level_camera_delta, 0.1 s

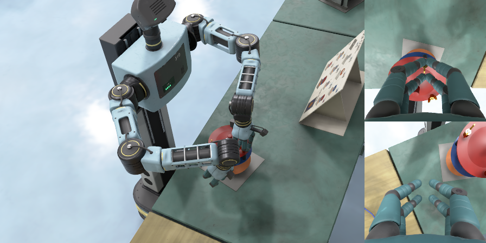R -44 1281 875, -22 94 26, 76 0 65, 13, tips 18 -14 131, 19 15 131, -19 15 131, -19 -15 131. L 65 1304 1020, 0 100 0, -49 0 -87, 0, tips 19 8 130, 19 -5 131, -19 -5 131, -19 7 131. Base. Camera 2292, -9 74 66, 99 13 0

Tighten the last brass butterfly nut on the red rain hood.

R500500500500500500501t500500500i500500500m500500500r500499500 L500503500500429500501t500497499i500505498m500506497r500494497 B500500500
